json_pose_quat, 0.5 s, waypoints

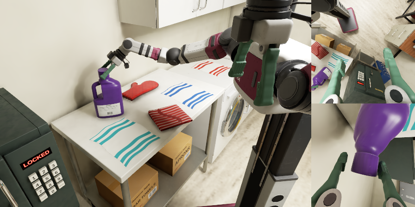R 681 -433 267, 74 18 -65, -24 97 -1, 80. L 271 287 540, 0 0 -100, 0 100 0, 100. Camera 471 628 727, -6 -84 -54, -100 8 -2
{"right": {"position": [0.681, -0.433, 0.267], "rotation": [0.418, -0.110, 0.900, 0.047], "gripper": 0.080}, "left": {"position": [0.271, 0.287, 0.540], "rotation": [0.000, 0.000, 1.000, -0.001], "gripper": 0.100}}

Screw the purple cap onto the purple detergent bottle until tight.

{"right": {"position": [0.681, -0.432, 0.268], "rotation": [0.416, -0.170, 0.890, 0.077], "gripper": 0.042}}
